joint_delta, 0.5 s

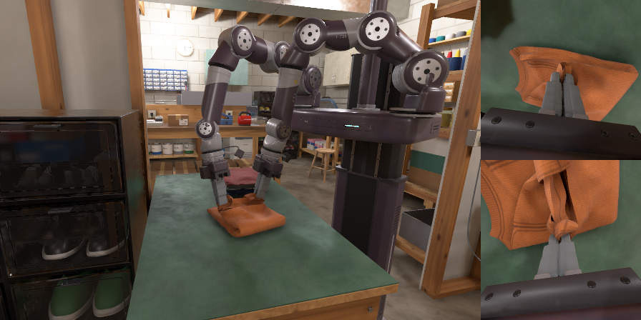R joints 3 66 2 97 38 23 -33, 454 -159 871, -6 25 -97, 13 96 24, 5. L joints -54 50 29 92 45 -6 2, 317 -137 871, 19 -14 -97, 13 98 -12, 7. Torso joints 828. Base. Camera 873 465 1178, -60 -77 -23, -79 61 2

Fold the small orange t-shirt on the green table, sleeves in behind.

R548545511458504502446495 L479569484425506519513499 B500500500
